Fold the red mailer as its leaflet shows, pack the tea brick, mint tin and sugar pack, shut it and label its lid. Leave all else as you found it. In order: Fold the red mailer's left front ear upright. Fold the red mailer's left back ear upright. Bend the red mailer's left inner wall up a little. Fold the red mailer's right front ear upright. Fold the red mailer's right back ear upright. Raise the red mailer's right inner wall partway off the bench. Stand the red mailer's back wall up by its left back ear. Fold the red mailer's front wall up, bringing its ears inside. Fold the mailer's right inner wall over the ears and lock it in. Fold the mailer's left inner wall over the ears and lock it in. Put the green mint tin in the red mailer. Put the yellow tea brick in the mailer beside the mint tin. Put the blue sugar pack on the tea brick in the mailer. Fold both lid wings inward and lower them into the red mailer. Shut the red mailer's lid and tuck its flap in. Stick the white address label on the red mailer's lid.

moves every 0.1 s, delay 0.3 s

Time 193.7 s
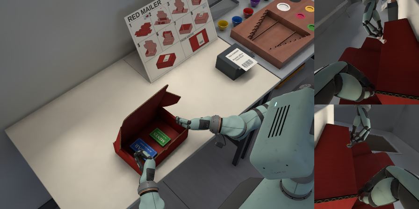C552 R518754424426542552434440455000t512535604i518543606m504545604e633740440 L482754386442542570460560431000t512464604i518456606m503455605e484752267

R505488507497490486500 L493488495486510497500
R505487507497490486500 L493488495486510496500
R505488508497490486500 L493488495486510496500
R505488508497490486500 L493488495486510497500
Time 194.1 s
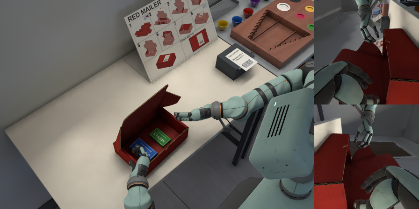C552 R519749427429559540430452447027t513520604i518559606m504559605e633719449 L479750384455559567452548426027t512480605i518441606m503440606e468728267

R504488507497490486500 L493488495486510497500
R504488506497490487500 L494488496487510496500
R504488507498491488500 L494488497488509496500
R504488507498491488500 L494488497488508497500
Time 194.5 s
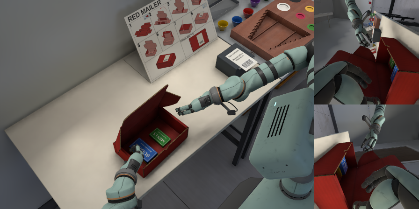C552 R521746430438574527430465438030t513518604i518560605m504560605e630696452 L476746382468574559443535426030t512482604i517439605m503439605e461701270

R504488507498491487500 L493488496487509498500
R504488507498491486500 L492488495486509498500e521447539
R504488508498490485500e472468487 L492488495485509498500e519462534
R501489506498491487500e476481491 L493490498486509498500e513478529
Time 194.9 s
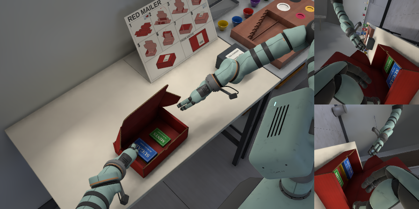C552 R523741433450585516434474429030t513518604i518560605m504560605e622673449 L473742380481585549435526429030t512482604i517439605m503439605e464671281

R492493503499496492500e480494497 L496494507e505493523
R484496501500499497500e482503501 L499497515e499504518
R481497500 L499497519e497508516
R480497500 L499497520e497509516
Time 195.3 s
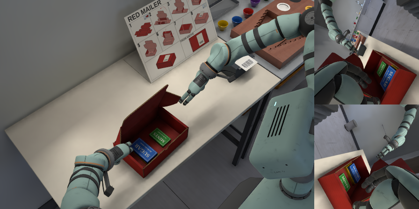C552 R524737436465593508440484421030t513518604i518560605m504560605e612659444 L470737379489593534427516434030t512482604i517439605m503439605e471654294

R481497500 L499497519500500500500e497509515
R484496500 L500497515e496510512
R492497500 L501497508
hold
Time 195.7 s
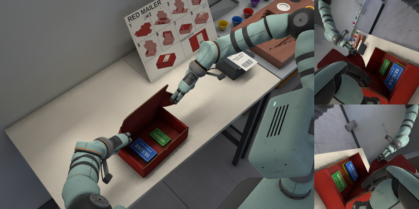C552 R515737437467594508440485421030t513518604i518560605m504560605e604659444 L469737387490594533427515434030t512482604i517439605m503439605e470656301

hold
Rt500504500i500496500m500496500 Lt500495500i500503500m500504500
Rt500505500i500495500m500495500 Lt500494500i500505500m500505500
Rt500505500i500495500m500495500 Lm500505500
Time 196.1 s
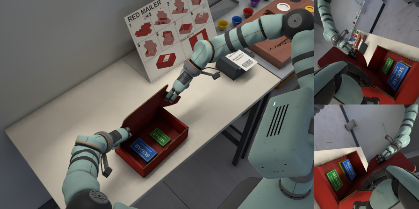C552 R512736437467594508440485421030t513518604i518560605m504560605e600660443 L468736391490594533427515434030t512482604i517439605m503439605e469658304

Rt499504500i500495500m500495500 Lt500495500i500505500m500506500
Rt499504500i500495500m500495500 Lt500496500i500505500m500506500
Ri500495500m500495500 Lt500496500i500505500m500506500
Rt500504500i500495500m500495500 Lt500496500i500505500m500506500
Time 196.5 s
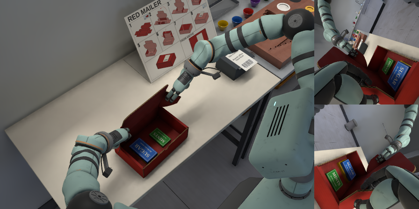C552 R512736437466594508440485421020t513523604i518555605m504556605e600660443 L468736391490594533427515434020t512477604i517444605m503444605e469658304

Rt500504500i500495500m500495500 Lt500499500i500505500m500501499
Rt500502500i500495500m500500499 Lt500501500i500505500m500500499
Rt500499500i500494500 Li500505500
Ri500494500 Li500505500
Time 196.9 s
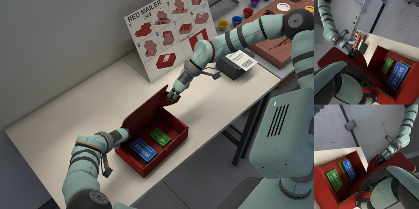C552 R512736437466594508440485421012t512526605i518550605m504551606e600660443 L468736391490594533427515434011t512474605i517449605m503449606e469658303

Rt501509498i499495498m500494499 Li500505500
Rt502520493i499491494m500491497 Lt501490498i500505498m500503499
Rt502517495i499494496m500492498 Lt502482494i499509495m500506497
Rt502513495 Lt502482494
